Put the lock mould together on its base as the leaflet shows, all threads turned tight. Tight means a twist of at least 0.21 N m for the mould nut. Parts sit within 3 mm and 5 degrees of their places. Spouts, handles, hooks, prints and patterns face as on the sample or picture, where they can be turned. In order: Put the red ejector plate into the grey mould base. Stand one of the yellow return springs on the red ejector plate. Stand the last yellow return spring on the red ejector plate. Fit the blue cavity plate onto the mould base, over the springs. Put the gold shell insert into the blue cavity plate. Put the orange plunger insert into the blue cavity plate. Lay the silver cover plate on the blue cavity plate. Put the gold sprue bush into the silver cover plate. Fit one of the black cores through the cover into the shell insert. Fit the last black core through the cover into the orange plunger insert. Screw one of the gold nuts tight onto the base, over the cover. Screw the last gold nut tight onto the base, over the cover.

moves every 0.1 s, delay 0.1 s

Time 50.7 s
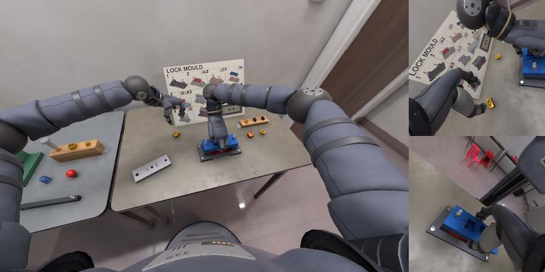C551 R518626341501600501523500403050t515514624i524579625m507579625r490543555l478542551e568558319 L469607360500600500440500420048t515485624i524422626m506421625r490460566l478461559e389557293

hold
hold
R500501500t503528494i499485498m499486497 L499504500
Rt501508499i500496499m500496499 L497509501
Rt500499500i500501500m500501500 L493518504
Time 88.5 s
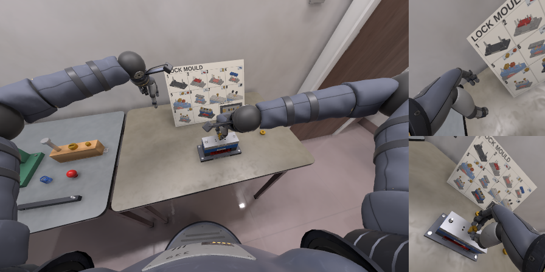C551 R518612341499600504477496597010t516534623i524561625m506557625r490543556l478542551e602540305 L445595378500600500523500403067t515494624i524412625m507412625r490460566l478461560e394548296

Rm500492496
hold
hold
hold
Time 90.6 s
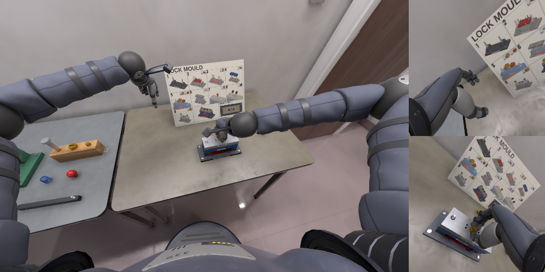C551 R519617341501600505477495597010t515533623i525560625m506558625r490543556l478542551e601544307 L445595379500600500523500403067t515494624i524412625m507412625r490460566l478461560e394548296

Rt502515495i497490496m500493496
R500501500t501505499i499497499m500498499
Rt500499500i500501500m500501500
R500500500t500498500i500502500m500502500
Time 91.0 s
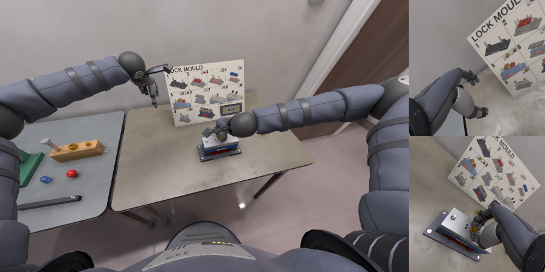C551 R519617341501600505477495597012t515533623i525561625m506558625r490543556l478542551e601544307 L445595379500600500523500403067t515494624i524412625m507412625r490460566l478461560e394548296

R500499500t500496500i500503500m500503500
R500498500t500496500i500503500m500504500
R500493499t500492501i500507500m500510500r500498503l500498504
R501487500t500495501i499505500m500508500r500497504l500499503
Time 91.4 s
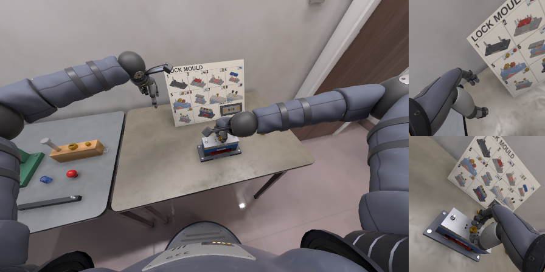C551 R519617341501600505477496597020t515529623i525565625m506562625r490543556l478542551e601544306 L445595378500600500523500403067t515494624i524412625m507412625r490460566l478461560e394548296

R506481506r500499505l501498506e505488494
R514479512499501500500r500500503l501499503e511485489
R525481521498500500500r500500502l500500502e519488483
R533484528497500500500r500500502l500500502
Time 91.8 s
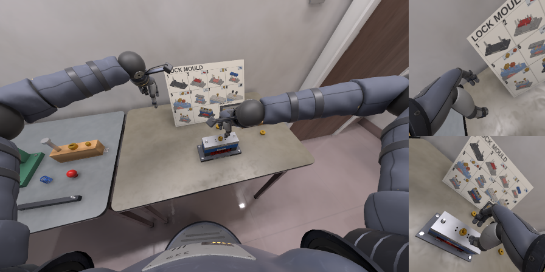C551 R523608345501600504477496597030t515524624i524569625m506569625r490541561l479539556e604539304 L445595378500600500523500403067t515494624i524412625m507412625r490460566l478461560e394548296

R536490531497500501500r500500502
R533496529498500501500r500500502
R523503520r500500502l501500502
R513508510r500500502
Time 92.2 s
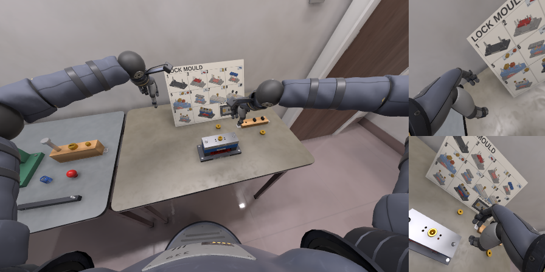C551 R538605357500600500477500597030t515524624i524569625m506569625r490541564l478539558e612538296 L445595379500600500523500403067t515494624i524412625m507412625r490460566l478461560e394548296

R505506504
Rr500499501
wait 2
Rt501499500i500502500m500499500
Rt500491501i499511502m499492496
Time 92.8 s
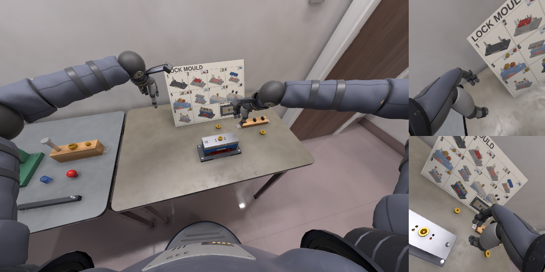C551 R540607359500600500477500597030t515524624i524569625m506569625r490540566l479539559e614540295 L445595379500600500523500403067t515494624i524412625m507412625r490460566l478461560e394548296

Rt500479502i497524502m499479478
Rt500470500i494530499m500478463
Rt500473497i494525496m501487460
Ri494513496m501496475
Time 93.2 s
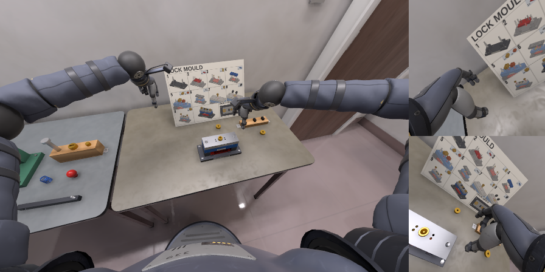C551 R540607359500600500477500597058t515499626i520597627m505546595r490540566l479539559e614540295 L445595379500600500523500403067t515494624i524412625m507412625r490460566l478461560e394548296

Rt500493498m501497490
Rm500498494
hold
hold
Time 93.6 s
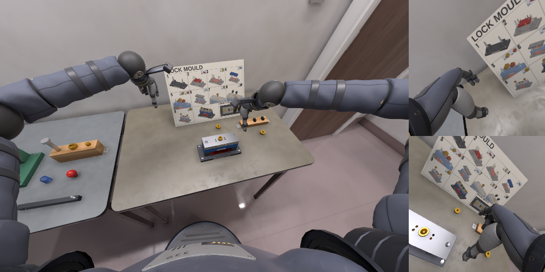C551 R540607359500600500477500597071t515488623i515605624m506543576r490540566l479539559e614540295 L445595379500600500523500403067t515494624i524412625m507412625r490460566l478461560e394548296

R504502503t500506502i500488502
R510504508t500511501i500482502
R518508515t500511501i500484501e503501497
R525512521t500511500i500489500
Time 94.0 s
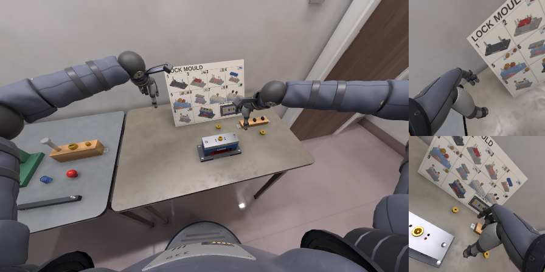C551 R543608361500600500477500597056t515496625i515591626m506543574r490540566l479539559e614540295 L445595379500600500523500403067t515494624i524412625m507412625r490460566l478461560e394548296

R530514526t500510500i500489500
R533515528t500511500i500488500
R535515529t500511500i500488500
R534515528500500500500t500510500i500495500
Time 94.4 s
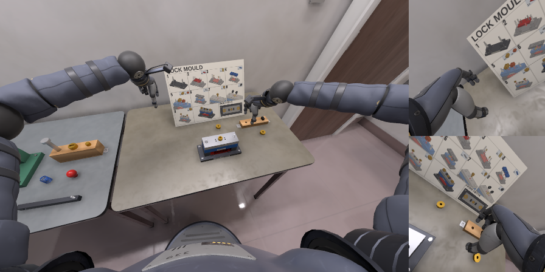C551 R556615373500600500477500597036t515509625i515577626m506543574r490540566l479539559e616543294 L445595378500600500523500403067t515494624i524412625m507412625r490460566l478461560e394548296

R531514526t500510500i500495500
R527512524t500509500e496506505
R520508517t500502499i500493499e496504505
R512505510t501511498i502485497m500500498r500501498l500500498e497501503
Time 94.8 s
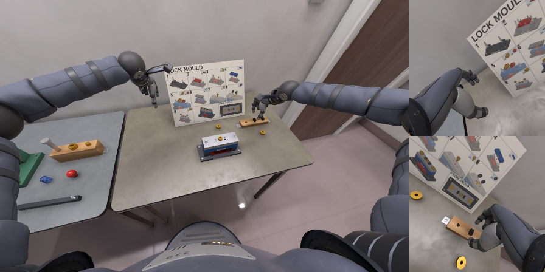C551 R569621384500600500477500597022t515520625i515571626m506543574r490540566l479539559e615547295 L445595378500600500523500403067t515494624i524412625m507412625r490460566l478461560e394548296

R506502504t500503499i500497499m500501500r500501500l500499500e499501501
Rt501512498i501492498m500500498r500500499l500500499
Rt500497501i499509502m500500501r500500501l500500501
Rm500500501
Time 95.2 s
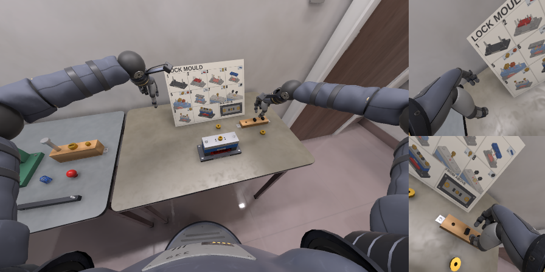C551 R572621386500600500477500597009t516529623i516562624m506543573r490540565l479539559e615547296 L445595378500600500523500403067t515494624i524412625m507412625r490460566l478461560e394548296

Rt499494501r500500501
hold
hold
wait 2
R500507501
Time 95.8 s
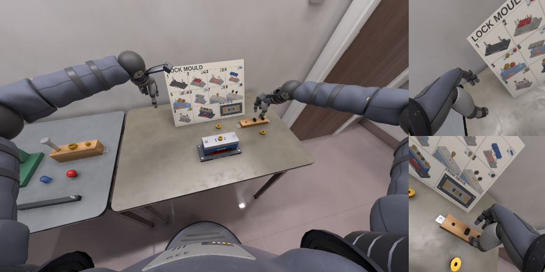C551 R572621386500600500477500597019t515523624i515570626m506544574r490540566l478539559e615547296 L445595379500600500523500403067t515494624i524412625m507412625r490460566l478461560e394548296

R500514502
R500520503
R500523503
R500520502
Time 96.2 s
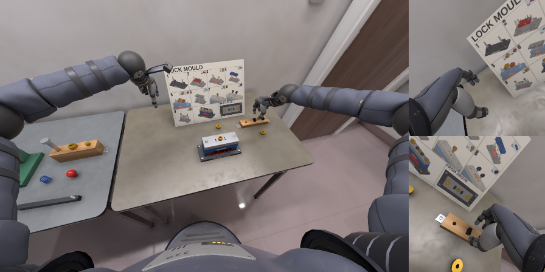C551 R572627387500600500477500597019t515523624i515570626m506544574r490540566l478539559e613550297 L445595379500600500523500403067t515494624i524412625m507412625r490460566l478461560e394548296

R500514500
R500507499
hold
hold
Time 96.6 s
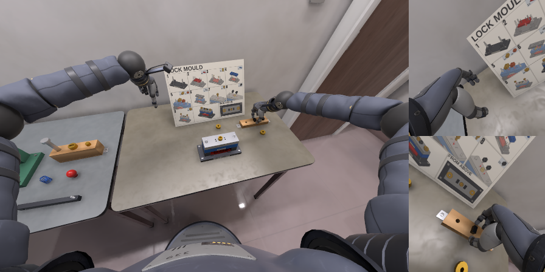C551 R572633387500600500477500597019t515523624i515570626m506544574r490540566l478539559e612553298 L445595378500600500523500403067t515494624i524412625m507412625r490460566l478461560e394548296

R500500500
Rt500504500i500495499
Rt500505500i500494499
hold
Rt500504500i499502500
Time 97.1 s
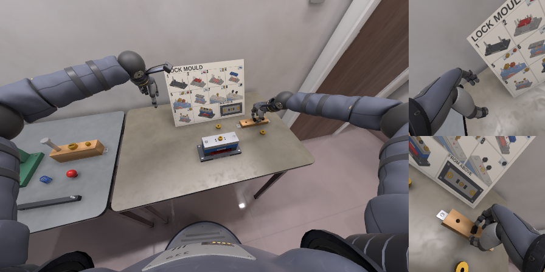C551 R572633387500600500477500597014t515526624i516567625m506544574r490540566l478539559e612553298 L445595379500600500523500403067t515494624i524412625m507412625r490460566l478461560e394548296

hold
Rt500503500
Rt500503500
Rt500503500
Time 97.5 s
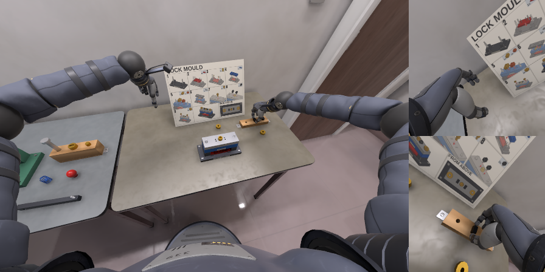C551 R572633387500600500477500597011t515530624i515568625m506544574r490540566l478539559e612553298 L445595379500600500523500403067t515494624i524412625m507412625r490460566l478461560e394548296

Rt500503500
Rt500503500
Rt500499500
Rt500505499i501494499m500500499r500500499
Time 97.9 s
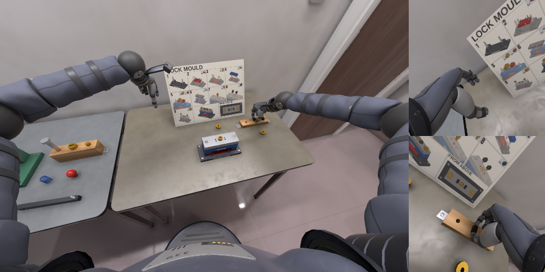C551 R572633387500600500477500597009t515533624i515569625m506544574r490540566l478539559e612553298 L445595379500600500523500403067t515494624i524412625m507412625r490460566l478461560e394548296

Rt501513495i502485496m500500497r500500497l501500498
Rt502522492i503478493l501500497
Rt502523491i503479492m500500497r500500497
Ri504479492m500500497r500500497l501500497
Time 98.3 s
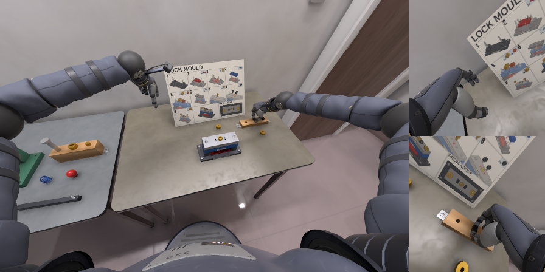C551 R572633387500600500477500597004t515535623i515565624m506544572r490540564l479539558e612553298 L445595379500600500523500403067t515494624i524412625m507412625r490460566l478461560e394548296

R500498500m500500497r500500497
R500492501m500500497r500500497l500500498
R498485500t503522491m500500497r500501497l500500498
R493478495e503488497
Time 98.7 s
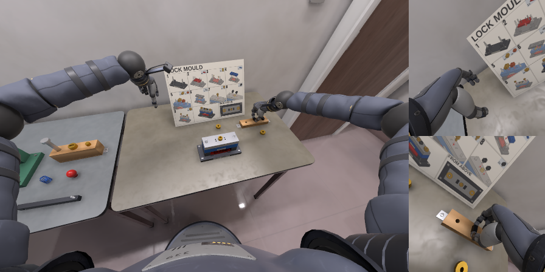C551 R572632387500600500477500597004t515535624i517564624m506544568r490540560l479539555e612552298 L445595378500600500523500403067t515494624i524412625m507412625r490460566l478461560e394548296

R486474488i502479492m500500497r500501498l500501498e505483494
R475473479
R467475472
R462479469t504522491m500501498r499501498l500501499
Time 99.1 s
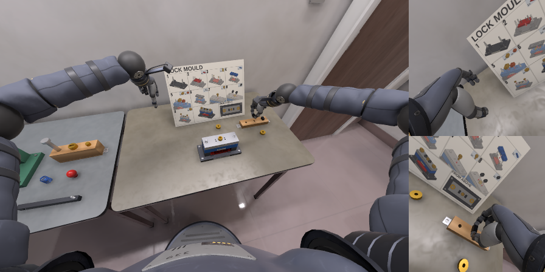C551 R565622382500600500477500597004t515535623i516564624m506544565r490541558l479540552e614546296 L445595379500600500523500403067t515494624i524412625m507412625r490460566l478461560e394548296

R461481468
R460484468e495489503
R460485467e493488505
R459486467e490491508
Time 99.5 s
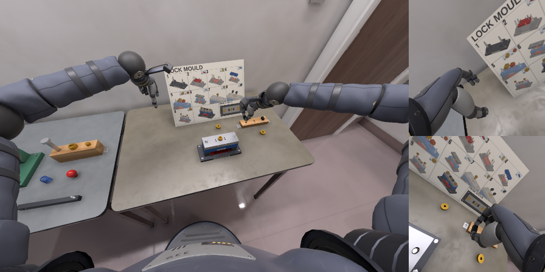C551 R548613368500600501477499597004t515535623i516564624m506545563r490542556l478541551e614542295 L445595379500600500523500403067t515494624i524412625m507412625r490460566l478461560e394548296

R459488467e486491511
R459490467e481491514
R460491467e479491515
R460493467e476493517
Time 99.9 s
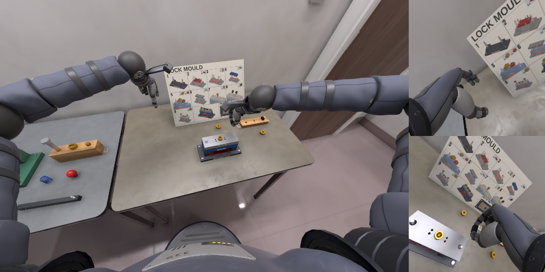C551 R530608353500600501477499597004t515535623i516564624m506545563r490542556l478541551e608538300 L445595379500600500523500403067t515494624i524412625m507412625r490460566l478461560e394548296

R463497470e475494517
R474507479
R486515488
R495518495
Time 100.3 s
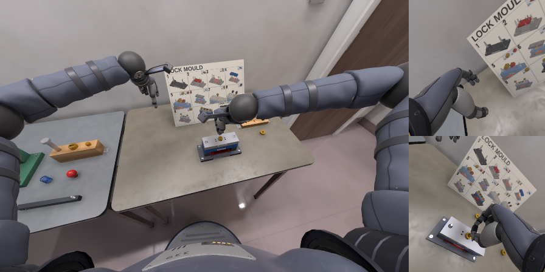C551 R515607341500600500477500597004t515535623i516564624m506545563r490542556l478541551e598536307 L445595379500600500523500403067t515494624i524412625m507412625r490460566l478461560e394548296

R499516499
R500509500
R500503500
hold
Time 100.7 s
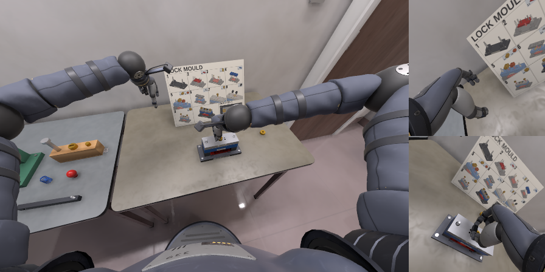C551 R513613340500600500477500597004t515535623i516564624m506545563r490542556l478541551e596540309 L445595378500600500523500403067t515494624i524412625m507412625r490460566l478461560e394548296

hold
hold
hold
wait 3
R500500499500501501500
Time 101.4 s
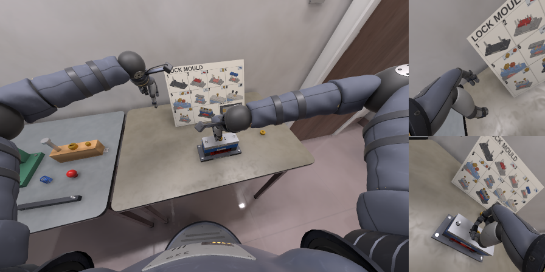C551 R513614340500600500477500597004t515535623i516564624m506545563r490542556l478541551e596540309 L445595379500600500523500403067t515494624i524412625m507412625r490460566l478461560e394548296

R500500498501503502500
R500502498501503502500
R500503499
R500504499
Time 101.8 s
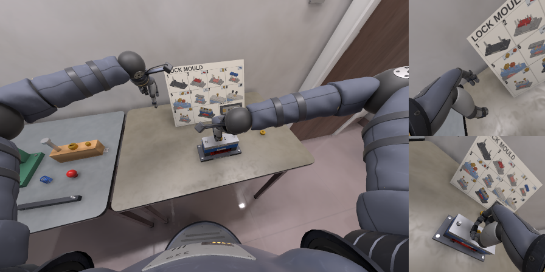C551 R513614339498600501480499598004t515535623i516564624m506545563r490542556l478541551e597541309 L445595379500600500523500403067t515494624i524412625m507412625r490460566l478461560e394548296

R500505500t505522491r500501500l500501499
R500505500
R500505500
R500504499
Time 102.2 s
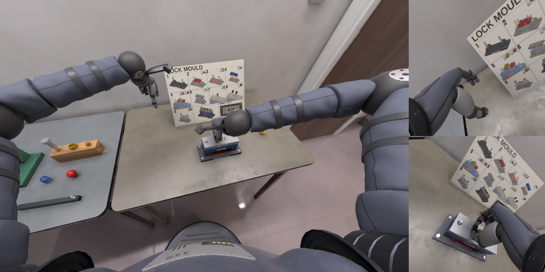C551 R513616339498600501480499598004t517535624i516564624m506545563r490543556l478542551e596543309 L445595379500600500523500403067t515494624i524412625m507412625r490460566l478461560e394548296

hold
hold
R500500500
hold
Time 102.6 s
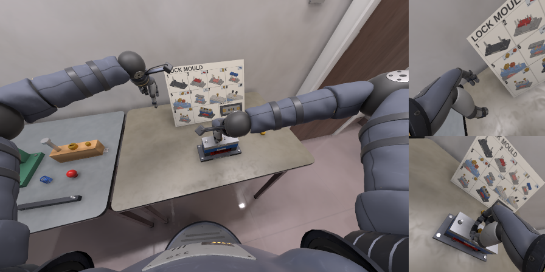C551 R513617339498600501480499598004t517535624i516564624m506545563r490543556l478542550e596543309 L445595379500600500523500403067t515494624i524412625m507412625r490460566l478461560e394548296

Rt501511496i501489497
Rt499500500i500500501
Rt500499500i500501500
Rt500497500i500502500
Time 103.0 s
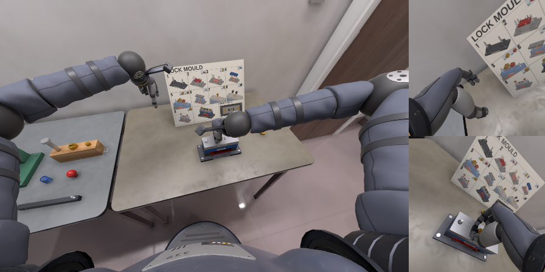C551 R513617339498600501480499598006t517534624i515566625m506545563r490543556l478542550e597543309 L445595379500600500523500403067t515494624i524412625m507412625r490460566l478461560e394548296

Rt500497500i500503500
R500499500i500502500
R500495500t500495500m500499502r500499502l500499501
R500489500t499494500m500499506r500498504l500499503e501490498
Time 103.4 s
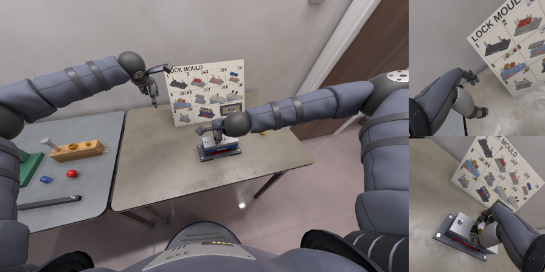C551 R513617339498600501480499598011t517531624i515568625m506545563r490543556l478542551e597543309 L445595378500600500523500403067t515494624i524412625m507412625r490460566l478461560e394548296

R503485502r500499503l501498506
R509483506m500500506r500499506l501499504
R520485514t499497500i500502500m500500506l501498504
R532491523r500499505l501499503
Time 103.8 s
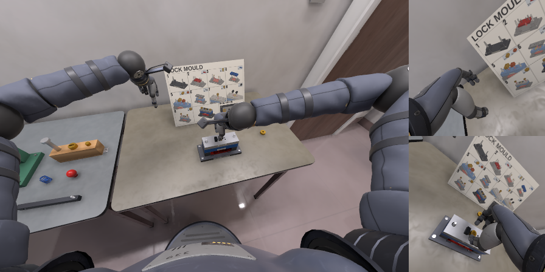C551 R516610341498600501480499598016t516525624i515569625m506544570r490541562l478540556e599539307 L445595379500600500523500403067t515494624i524412625m507412625r490460566l478461560e394548296

R540497528500499499500r500500502e529499479
R543502530r500500502l500500502e525500480
R542505530m500500501
R542507530
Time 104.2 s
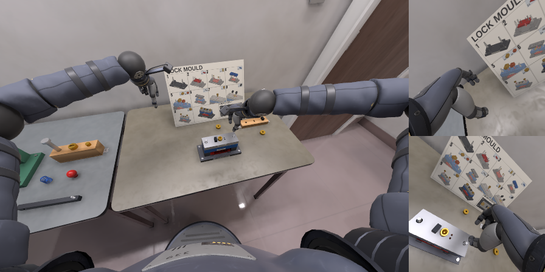C551 R534610354499600501479499598019t515523624i515571625m506544573r490540565l478539559e610539299 L445595379500600500523500403067t515494624i524412625m507412625r490460566l478461560e394548296

R542508530500499500500
R542508530
R542509530500499499500e507504493
R542510529e504503496
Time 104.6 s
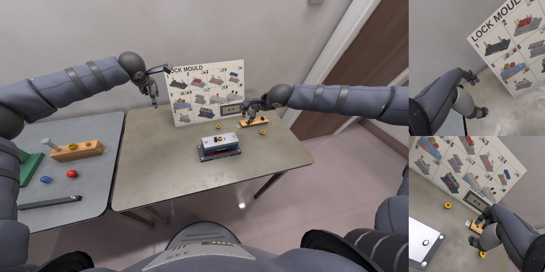C551 R550613365499600501478499598019t515523624i515571625m507543574r490540566l478539559e617542292 L445595379500600500523500403067t515494624i524412625m507412625r490460566l478461560e394548296

R542510529e502503498
R542512529
R540511529500499499500
R538510527
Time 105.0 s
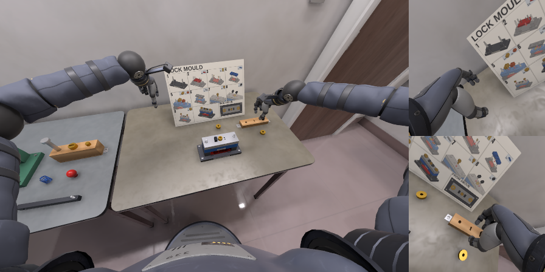C551 R571618380499600500478500597019t515523624i515571625m507543574r490540566l478539559e618544291 L445595378500600500523500403067t515494624i524412625m507412625r490460566l478461560e394548296

R531508522
R521506515
R511503508
R504501503
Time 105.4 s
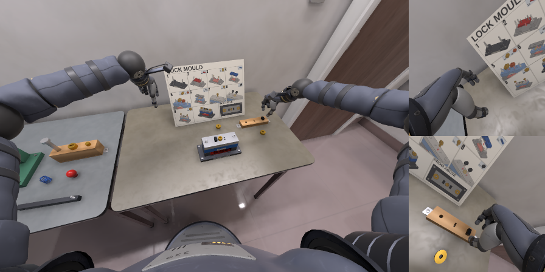C551 R583621388500600500477500597019t515523624i515571625m507543574r490540566l478539559e616548294 L445595378500600500523500403067t515494624i524412625m507412625r490460566l478461560e394548296

hold
hold
hold
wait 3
R500506501
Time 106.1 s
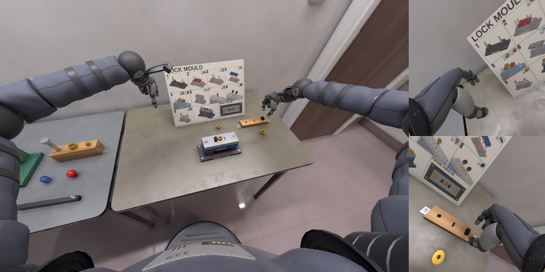C551 R584621389500600500477500597019t515523624i515571625m507543574r490540566l478539559e616549294 L445595379500600500523500403067t515494624i524412625m507412625r490460566l478461560e394548296

R500513502
R500520502
R500522503
R501520502e496507505
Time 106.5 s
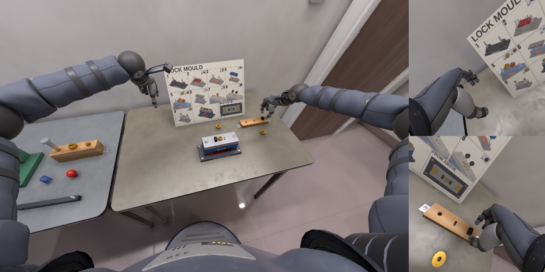C551 R584628389500600500477500597019t515523624i515571625m507543574r490540566l478539559e615551295 L445595378500600500523500403067t515494624i524412625m507412625r490460566l478461560e394548296

R500515500e496504504
R500507500
R500503499
hold
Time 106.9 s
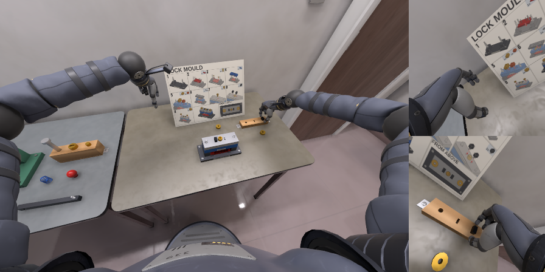C551 R584634390500600500477500597019t515523624i515571625m507543574r490540566l478539559e613554297 L445595379500600500523500403067t515494624i524412625m507412625r490460566l478461560e394548296

hold
R500499500t500503501i500498501
Ri500497501
Rt500504500i500496500
Rt500505500i500494500
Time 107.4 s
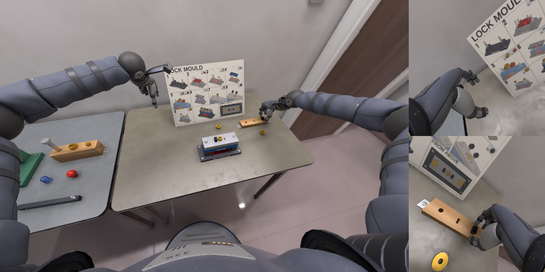C551 R584634390500600500477500597016t515525625i515569626m507543574r490540566l478539559e614554297 L445595379500600500523500403067t515494624i524412625m507412625r490460566l478461560e394548296

Rt500505500i500494500
Ri500495500
Rt499504500i500493500
Rt499501499i500497499
